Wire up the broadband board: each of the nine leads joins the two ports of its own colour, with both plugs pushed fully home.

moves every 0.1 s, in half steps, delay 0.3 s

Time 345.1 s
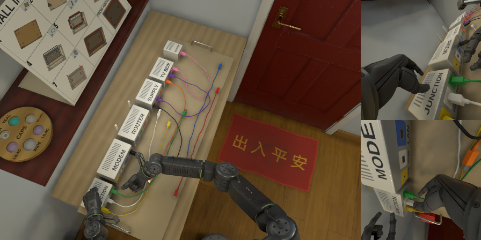C565 R441825320417514445507599513007t512525604i513553605m506536563r492533555l482533550e550789322 L415816312488589545529546416014t513480605i513443605m506463562r492466555l482467550e440760204

R506478502541472510500e501476514
R508478504541474510500
R508478506541474512500
R510478505541472512500
R512478507541472512500
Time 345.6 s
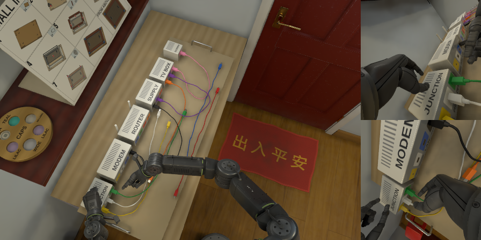C565 R442821320428525436494591542007t512525604i513553605m506536563r492533555l482533550e551785325 L415816312488589545529546416013t513479604i513443605m506463562r492466555l482467550e440760204

R514476507541472510500
R514476507541474510500
R517476509541474510500 L504496498502498496500
R517478511541472512500 L506488496501494490500
R519478513541472512500 L508482496503490482500
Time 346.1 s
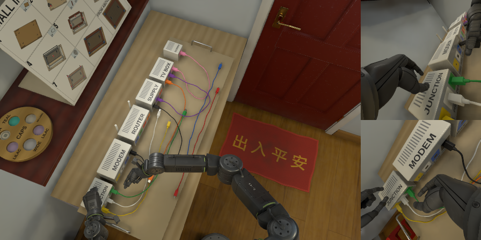C565 R444818322438540432478574564007t512525604i513553605m506536563r492533555l482533550e553782328 L415816312488589545529546416013t513479604i513443605m506463562r492466555l482467550e440760204

R519478513541472512500 L510480495503488478500
R519480511535478508500 L512484495503490478500
R512486507522486505500
hold
L502498498500498498500
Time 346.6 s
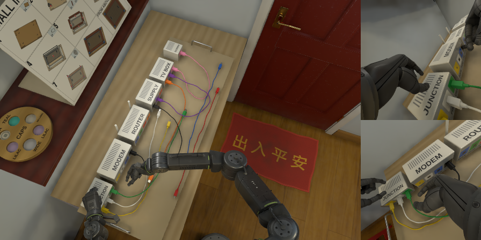C565 R448814325448555435459550576007t512525604i513553605m506536563r492533555l482533550e557779331 L416814311495589546538544419013t513479604i513443605m506463562r492466555l482467550e439757203

L502498498
hold
hold
hold
hold
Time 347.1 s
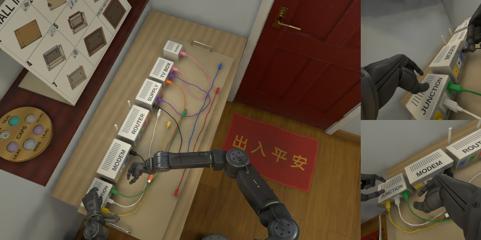C565 R449813325450559437455544577007t512525604i513553605m506536563r492533555l482533550e558778332 L417813311498589546542542420013t513479604i513443605m506463562r492466555l482467550e439757203

R504500498
R506498498
hold
R504498498
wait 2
R508492504512490505500 L510496499502496492500e501492510
R517484509525482509500e515484511 L518492501503492482500
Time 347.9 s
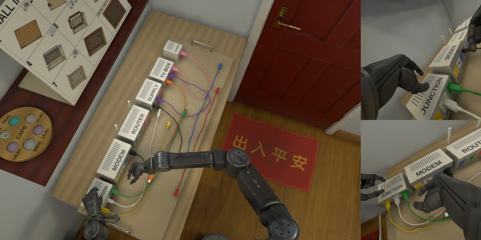C565 R449813325450559437455545577007t512525604i513553605m506536563r492533555l482533550e559778332 L417813311498589546542543420013t513479604i513443605m506463562r492466555l482467550e439757203

R523480515537476510500e525480515 L526490502503488476500
R527478518541474510500e525480515 L534492506502486474500
R527478518541472510500 L541496510502486474500
R529480520541472510500 L545498513502486474500
R529480522541472510500 L551502519502486474500
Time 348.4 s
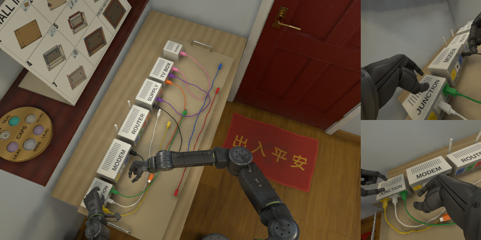C565 R452810328454567442444529578007t512525604i513553605m506536563r492533555l482533550e562776334 L420812312505588547551538423013t513479604i513443605m506463562r492466555l482467550e439755204

R531480522541472512500 L559504523502486474500
R533480524541472512500 L566508528504486474500
R536482526541472512500 L572508532504486474500
R536484526539472510500 L574512534502486474500
R538486528539474510500 L576512534503488476500
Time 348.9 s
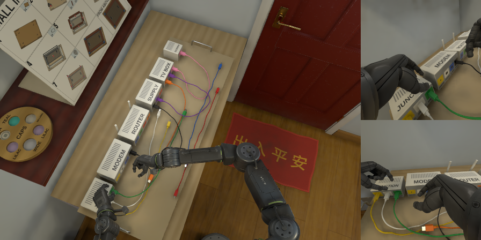C565 R458807333459579455428502569007t512525604i513553605m506536563r492533555l482533550e570773337 L431812316517585550565529430013t513479604i513443605m506463562r492466555l482467550e440758206

R540488528541474510500 L576514536503488478500e516530537
R542488528541474512500 L576514536503490480500e518528539
R542488530541472512500 L576514536503490482500e520528541
R544490531541472510500 L578514535503490482500
R546492533541472510500 L576514534503490482500
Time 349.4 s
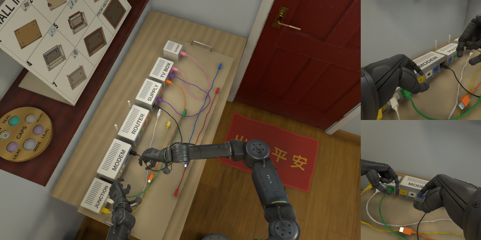C565 R466804340460587472417478551007t512525604i513553605m506536563r492533555l482533550e579771339 L447815324526580553575518436013t513479604i513443605m506463562r492466555l482467550e443765213

R546492533541474510500 L576514534503490482500
R548492535541474512500 L576514534503492484500
R548492535539474510500 L576514536503492484500e535530548
R548496533537476510500 L576514536501492486500
R544496531531478508500 L574514534501492486500
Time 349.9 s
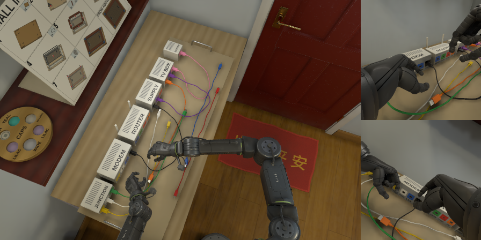C565 R475803348457590490412460525007t512525604i513553605m506536563r492533555l482533550e589768340 L463818331533576557581509442013t513479604i513443605m506463562r492466555l482467550e448772221

R542498532522486505500 L570514530501494488500
R540496532512492503500 L564512526501494490500
R529498522 L555510523502496494500
L547508519502498496500e530512532
L539506516e524506527
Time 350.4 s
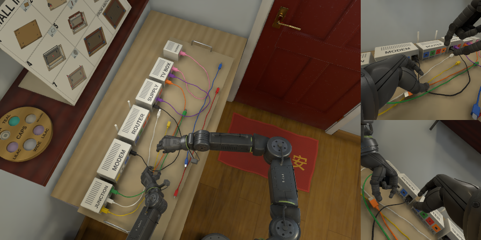C565 R484802356453588501412453504007t512525604i513553605m506536563r492533555l482533550e598766340 L478821339537572559584501446013t513479604i513443605m506463562r492466555l482467550e455778230

L531504512
L518502507
hold
hold
hold
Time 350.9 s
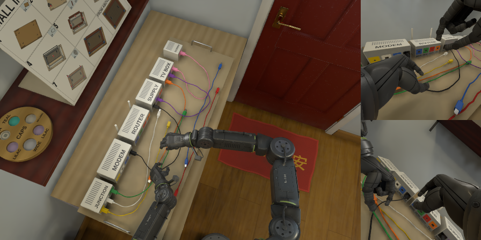C565 R486802357453588502412453504007t512525604i513553605m506536563r492533555l482533550e599767339 L486823343538571560585500447013t513479604i513443605m506463562r492466555l482467550e460780235

hold
hold
hold
R498498494 L500498496
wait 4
B500498501
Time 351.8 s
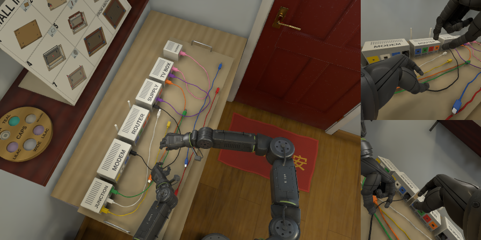C565 R486802357453588502412453504007t512525604i513553605m506536563r492533555l482533550e599767339 L486823343538571560585500447013t513479604i513443605m506463562r492466555l482467550e460780235

B501494504
B502487508
B502479512
B503471517
B504465521
B505460524
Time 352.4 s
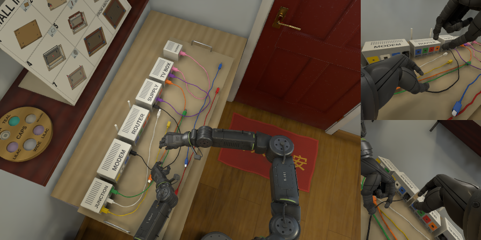C565 R486802359453588501412453501007t512525604i513553605m506536563r492533555l482533550e599767344 L486823345536571561586500449013t513479604i513443605m506463562r492466555l482467550e463780238

B506455527
B507450530
B507446532
B508442534
B508440536
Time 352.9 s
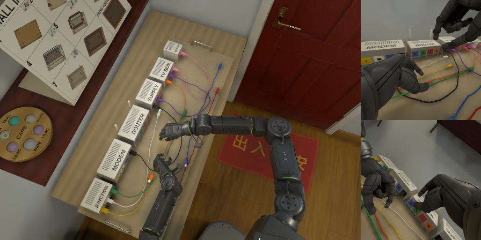C565 R485802370453588496412453493007t512525604i513553605m506536563r492533555l482533550e600767367 L487823356530571564591500457013t513479604i513443605m506463562r492466555l482467550e474780247

B508438538
B509437538
B509436538
B509437538
B508439537
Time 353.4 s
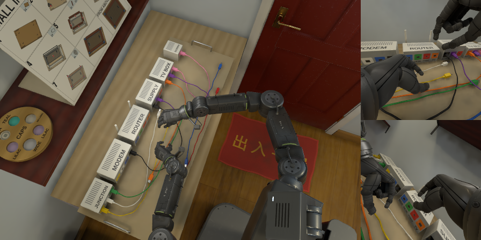C565 R483802386454588489414453481007t512525604i513553605m506536563r492533555l482533550e597767398 L487823373521571568596500471013t513479604i513443605m506463562r492466555l482467550e489780263

B508441535
B508444533
B507448531
B506453529
B505458526
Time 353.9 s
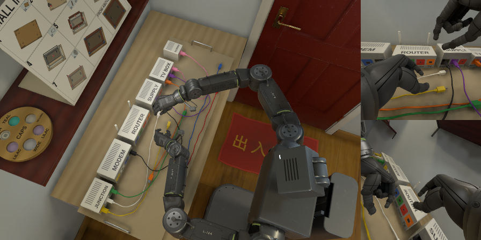C565 R478802402456588483417453469007t512525604i513553605m506536563r492533555l482533550e589767430 L484823389511571570599500484013t513479604i513443605m506463562r492466555l482467550e501780280

B505463522
B504469518
B503476514
B502483510
B501490506
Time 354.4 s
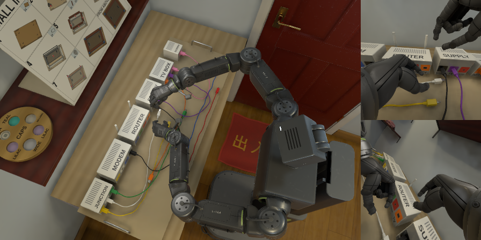C565 R474802412458588479421453462007t512525604i513553605m506536563r492533555l482533550e581767450 L480823400505571570600500493013t513479604i513443605m506463562r492466555l482467550e508780292

hold
hold
hold
hold
hold
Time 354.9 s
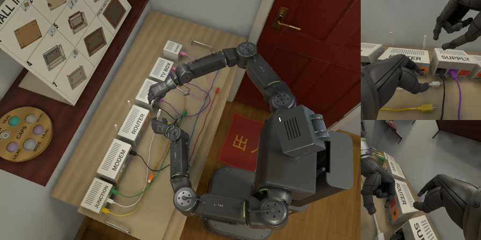C565 R472802414458588478422453460007t512525604i513553605m506536563r492533555l482533550e580767454 L479823402503571571600500495013t513479604i513443605m506463562r492466555l482467550e509780295

L497514514500508500500t500498500i500501500
L492532531500516500500t500497499i500503499l500500499
L489548545500524500500t500499500i500501500
L489556551500528500500t500499500i500501500
L491556549500524500500t500495499i500505499m500500498r500500499l500500499
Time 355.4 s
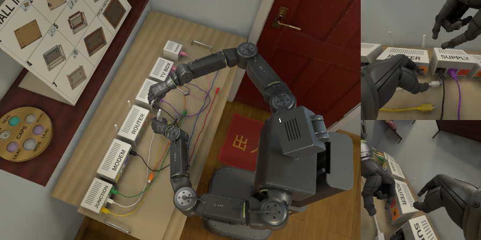C565 R473802414458588478421453460007t512525604i513553605m506536563r492533555l482533550e580767454 L479825404506571570600500492011t513477604i513444605m506463562r492466555l482467550e510780297

L494550542502518502500t500500501i500499500m499500500r499500500l500500501e534520564
L500542530t500496499i500503499m500500499r500500499l501500500e533526552
L503534522t500503501i500497501m500500501r500500501l500500501e533526542
L503522510500500500500e522518529
hold
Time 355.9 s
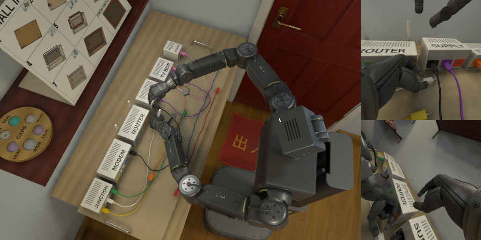C565 R472802414458588478421453460007t512525604i513553605m506536563r492533555l482533550e580767454 L477836414517571569597500476008t513475604i513446604m505463562r491467555l482467550e516783310

hold
Lt500497500i500502500
L504498498t500494500i500504500
hold
Lt500495500i500504500
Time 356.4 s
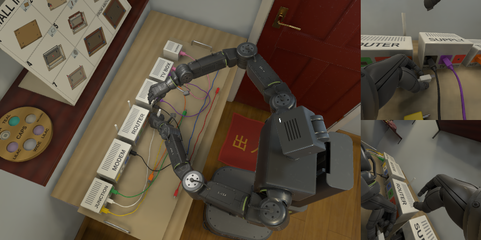C565 R472802414458588478421453460007t512525604i513553605m506536563r492533555l482533550e580767454 L477839415517571569597500476010t513477605i513445605m505463562r492467556l482467550e518785312

Lt500499500
Lt500496499i500504499r500500499l501500499
Lt501491497i501508497m500500498r500500498l501500498
Lt501487496i502511496m500500497r500500497
Lt501488496l501500498
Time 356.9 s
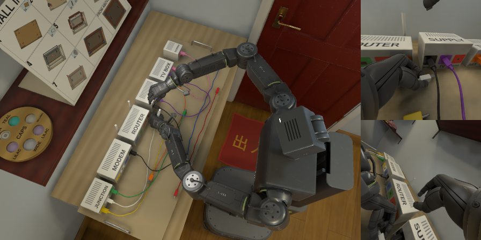C565 R472802414458588478421453460007t512525604i513553605m506536563r492533555l482533550e580767454 L478839415517571569597500476004t513472605i513448606m505463562r492467556l482467550e518786313

Lt501488496i502512496m500500497r500500497l500500498
L502498494
L497494480m500500497r500500498l500500498
L494488462r500500498
L491476454502498498500
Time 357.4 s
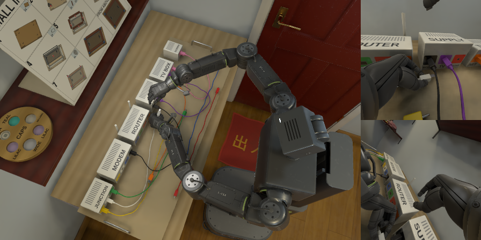C565 R472802414458588478421453460007t512525604i513553605m506536563r492533555l482533550e580767454 L478839415517571569597500476002t513471604i513449605m506463558r492467552l482467547e518786312

L493464454504496494500m500500498r500500498l500499498
L498458466507490486500
L505454476513484477500
L513446483516478469500m500500498r500499499l500499499
L519438485518476467500
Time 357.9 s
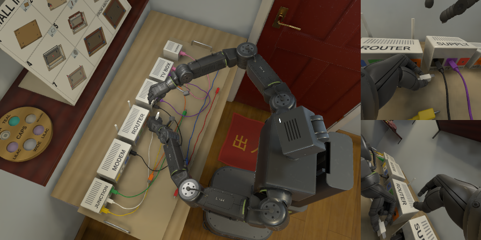C565 R472802414458588478422453460007t512525604i513553605m506536563r492533555l482533550e580767454 L476835408517569570598497479002t513471604i513449605m506463555r492467549l482466544e514785303

L523432485516476469500
L523432487514480473500
L517450489509486481500m500499499r499499499l500499499
L512472493
hold
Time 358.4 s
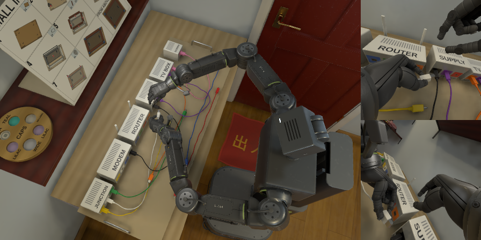C565 R472802414458588478421453460007t512525604i513553605m506536563r492533555l482533550e580767454 L479822406519557580597477493002t513471604i513449605m506463553r492466548l482465543e512785296

hold
Lr500499499
hold
R497498490 L497498484504498496500t502482493i503518493m500500501r500499500l500501500
R491498479502500500500t501507498i501494498m500500499l500500499 L488498461505492490500t503475489i505524489
R480498465504500500500t500502500i500499500m499500500l500501500 L478500433509486479500t503475488i505525488e495506442
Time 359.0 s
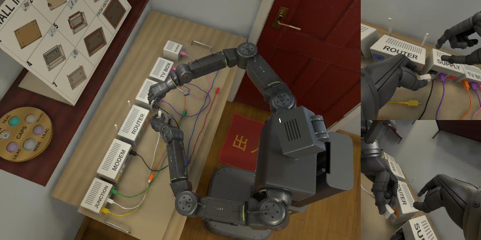C565 R472802414458588478421453460007t512525604i513553605m506536563r492533555l482533550e580767454 L480819405519555582596473496003t513471604i513449605m506462552r491464547l482464543e512785294

R471496454506500500500t500504499i500496499m500500499l500501500 L469502408512480473500t503475488e495506420
R465498442506500500500t501511496i502489496m500500498r500501498l500500499 L464504392516478467500
R460498434508502498500t500499501i500501501m500501500r500501500l500499500 L461504388518476465500
R456500428508502498500t500501500i500499500 L463504390518474463500
R453500425508502498500t501509497i501492497m500500499r500500499l500500499 L464506394518474461500e511504415
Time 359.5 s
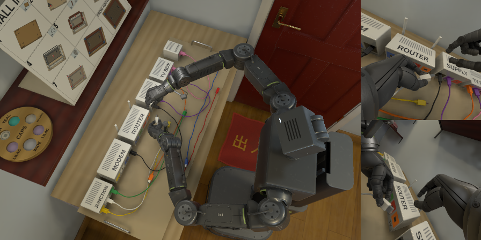C565 R468802407458589480421454459000t513531603i514547603m505536562r492534555l482533550e574767451 L475819392517546587592460503002t513470604i513449605m506462553r491464547l481465543e511787282

R451502425510500499500t500501500i500499500m500500501r500500501l501500500 L466506398518474461500e511498421
R451502423510500499500t501508498i501493498m500500498r500500499l500501499 L466508402518474463500e514498429
R451504423510502499500t500494502i499507502m500500501r500500501l500500501 L467508408518474463500e516498437
R451504421510502497500i499506502 L469508414518474463500e517498443
R451506423510502497500 L471510420518474461500
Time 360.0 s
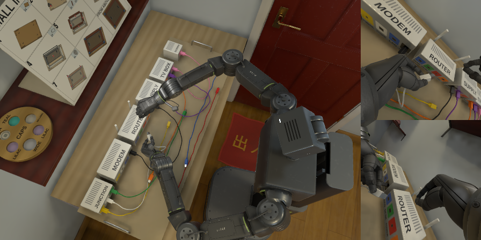C565 R458803393460591486420458456000t513534603i514544603m505537562r492534555l482533549e560768443 L467820371510531595575436513002t513470604i513449605m506462553r491464547l481465543e513788264

R451508423512502497500 L472510426518474463500
R451512425514500499500 L474512431518474463500
R451514425514500499500 L474512437518474463500
R453518425514502497500 L475514441518474461500
R453520425514502497500 L477514447518474461500
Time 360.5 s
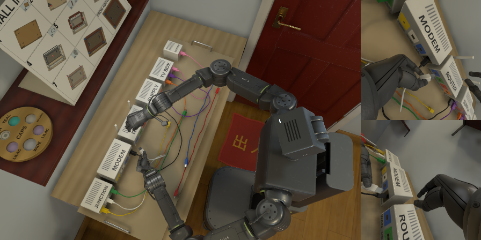C565 R447805377462592493419463454002t513529604i513550605m505537562r492534555l482533550e546770430 L460822354498517599552416515002t513470604i513449605m506462553r491464547l481465543e517788253

R456526428516502497500e448494403 L477514453518474463500
R458530432518502497500 L482516459518474463500
R465534442518502497500 L482516463518474463500
R471538452514502499500 L482518469518474461500
R480540465510500499500 L484518475516474465500
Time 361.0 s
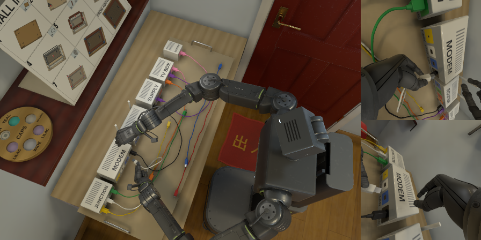C565 R437810362465593504418471451002t513529604i513550605m505537562r492534555l482533550e535769411 L454825343483506598524404511001t513470604i513449605m506462553r491464547l481465543e520790249

R487538477 L487516483514478469500
R493532488 L485520487511482477500
R498526494 L479528491505490486500
R502524498 L482528495
Rt502497501 L486522499
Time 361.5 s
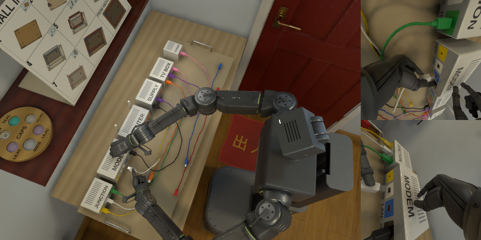C565 R432818355466593510417475450001t512529604i513550605m505537562r492534555l482533550e531771397 L450828338467502594499400501001t513470604i513449605m506462553r491464547l481465543e521792249

R498520502t504494502
Rt505492503 L496504500
Rt505490504
Rt506488504 L498500500
Rt507487505
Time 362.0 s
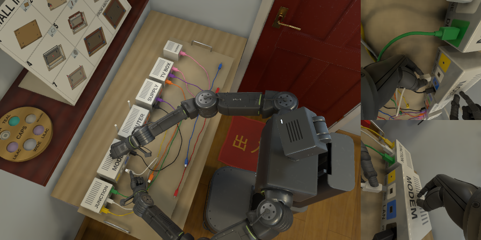C565 R432819354465593510417475450000t510535602i513550605m505537562r492534555l482533550e531772395 L448832337466502594496400500001t513470604i513449605m506462553r491464547l481465543e521793252

R500518504t508486505
R500520504t508484505 L494500504
R500522504t509483504 L490502505500500502500t502476489m500500499
R500524504t509482504 L486502507498500504500
R500526504t510481503 L484502507498500504500
Rt510479503 L486502507
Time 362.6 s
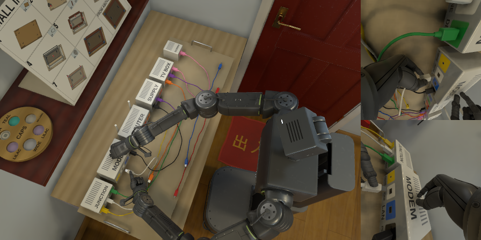C565 R432818354465593511418474450000t510534603i513550605m505537562r492534555l482533550e531772395 L447832337466502594496400501002t513470604i513449605m506462553r491464547l481465543e521794253

Rt511478503 L488502507
Rt511477504 L490502505
Rt512476504 L490502505
Rt512475504 L492502504
Rt513474504 L492500504
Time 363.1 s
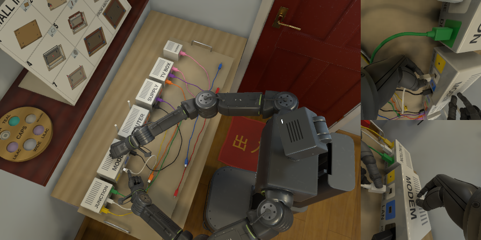C565 R432818354465593510418474450000t511534602i513550605m505537562r492534555l482533550e531772395 L445832338466502594499400501002t513470604i513449605m506462552r491464547l481465543e520794256

Rt513473504 L494500502
Rt514472504
Rt514471504
Rt515470503
hold
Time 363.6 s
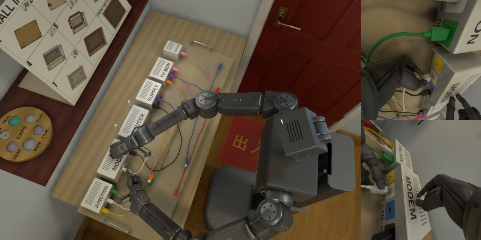C565 R431818354465593511418474450000t511533602i513550605m505537562r492534555l482533550e531772395 L444833339466502594498400501001t512470604i513449605m506462552r491464547l481465543e519794257

Rt515469502
L496500502
Rt516469502 L496500504502498496500
L494500504502496492500
L492498506502498492500
Rt516470503 L490498507500498492500
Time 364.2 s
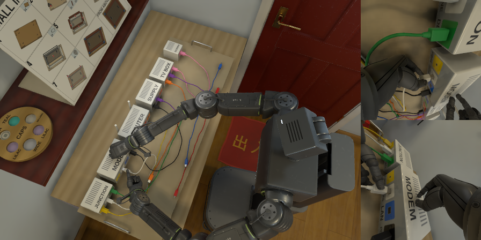C565 R431818354465593511418474449000t511532602i513550605m505537562r492534555l482533550e531771395 L443833339466502594498400501001t512470604i513449605m506462552r491464547l481465543e519794257

L488494509498500494500
Rt516471503 L487494511498500494500
Rt515471504 L487492513498500494500t507477490
Rt515472504 L485492513
L485492513
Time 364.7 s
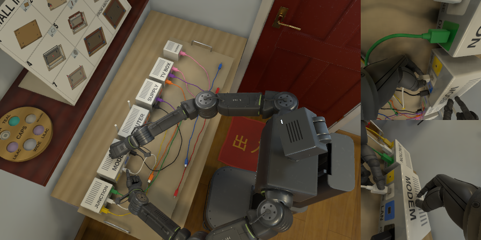C565 R431818354464593511418474449000t511532602i513550605m505537562r492534555l482533550e531772395 L443833339465504593493400501001t509469604i513449605m506462552r491464547l481465543e518793259

Rt515472503
Rt515471503 L487494511
hold
Lt508478490
Rt514470503
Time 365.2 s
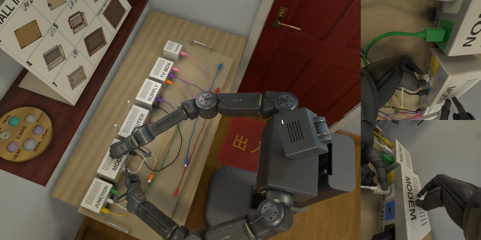C565 R431818354464593511418474449000t511532603i513550605m505537562r492534555l482533550e531772395 L442832340465506594490401502001t509468603i513448605m506462552r491464547l481465543e517792261

hold
L490496509t508484494i504520492
Rt514469503 L494500506500500500500t502494498i501507498
L498504502t500501500i499500500
Rt513469503 L498506500t500502500i496499499
L502506500t501502500i499499499
Rt513469503 L510504497502500504500t501502500i500498500e505500484
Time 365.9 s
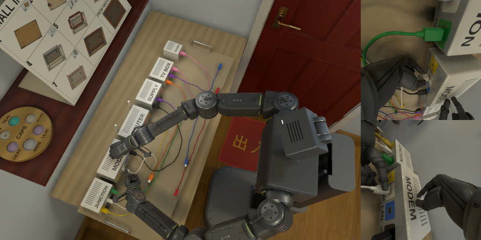C565 R431818354464593510418474449000t511532603i513550605m505537562r492534555l482533550e531772395 L441832340465506594490401502002t508468603i514446606m506462552r491464547l481465543e517792261

L520502495502500508500i499499500
L526502492505500510500
Rt512468502 L527500490505500512500i500502500
L522500493t501503500i500501500m500501504r500500501l501501503
Lt502503501m500502506r500502505
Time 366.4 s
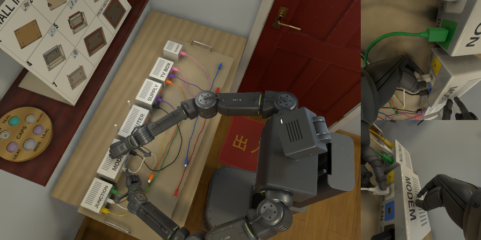C565 R431818354465593510418474449000t511532603i513550605m505537562r492534555l482533550e531771395 L444832339465503594493400501006t509472603i512445605m506462552r491464547l481465543e518792257

Lt503503501m500501506r500501504l501501505
Rt512469503 Lm500500503
Rt512470504 Lm500500502r500502503
Lm499500502r500502503
Rt512471504 Ll500500501
